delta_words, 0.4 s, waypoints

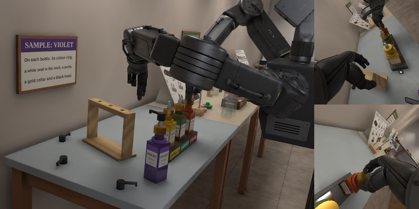R 151 276 1233, 0 100 0, 11 0 99, 30, tips 12 18 104, 20 60 105, 6 62 105, -8 35 48, -18 34 43. L -33 217 992, 0 100 0, -2 0 -100, 46, tips 13 -10 105, 20 -69 106, 5 -69 106, -8 -34 56, -18 -33 50. Base. Camera 1249, 2 24 97, 100 -9 0

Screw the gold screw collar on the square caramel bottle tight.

R right 0 ccw 27 open 7t500496500i500503500m500504500r500499501l500499501 L right 1 open 1t500501500m500500500r500500500l500500500 B500500500
